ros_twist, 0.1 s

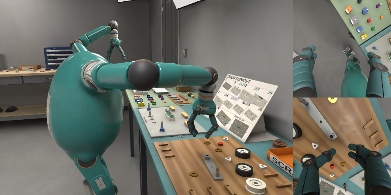R 365 -450 102, -4 6 -100, -67 74 7, 31, tips 0 -25 145, 12 23 146, -12 23 146. L 249 542 348, 5 2 -100, 65 -76 2, 126, tips 0 75 145, 12 -74 147, -12 -74 147. Base. Camera -123 -1192 469, 32 92 -24, 94 -34 -2

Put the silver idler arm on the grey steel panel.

right_twist: {linear: {x: 0.013, y: -0.093, z: -0.061}, angular: {x: 0.07, y: -0.01, z: 0.07}}
right_gripper: {position: 0.031}
right_thumb: {thumb_x: 0.000, thumb_y: 0.000, thumb_z: 0.000}
right_index: {index_x: 0.000, index_y: 0.000, index_z: 0.000}
right_middle: {middle_x: 0.000, middle_y: 0.000, middle_z: 0.000}
left_twist: {linear: {x: 0.000, y: 0.000, z: 0.000}, angular: {x: 0.00, y: 0.00, z: 0.00}}
left_gripper: {position: 0.126}
left_thumb: {thumb_x: 0.000, thumb_y: 0.000, thumb_z: 0.000}
left_index: {index_x: 0.000, index_y: 0.000, index_z: 0.000}
left_middle: {middle_x: 0.000, middle_y: 0.000, middle_z: 0.000}
cmd_vel: {linear: {x: 0.000, y: 0.000}, angular: {z: 0.00}}
